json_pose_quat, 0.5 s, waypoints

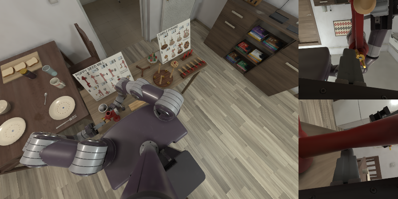R 322 167 59, -40 90 -20, 0 22 97, 0. L 271 196 140, -1 -100 3, 96 0 26, 0. Base. Camera -12 -29 911, 30 -20 -93, -56 -83 0
{"right": {"position": [0.322, 0.167, 0.059], "rotation": [0.160, 0.125, -0.765, -0.611], "gripper": 0.000}, "left": {"position": [0.271, 0.196, 0.140], "rotation": [0.568, 0.556, 0.420, -0.437], "gripper": 0.000}, "base": [0.000, 0.000, 0.000]}

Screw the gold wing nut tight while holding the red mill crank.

{"left": {"position": [0.282, 0.208, 0.132], "rotation": [0.553, 0.542, 0.439, -0.455], "gripper": 0.040}, "base": [0.001, 0.000, 0.000]}
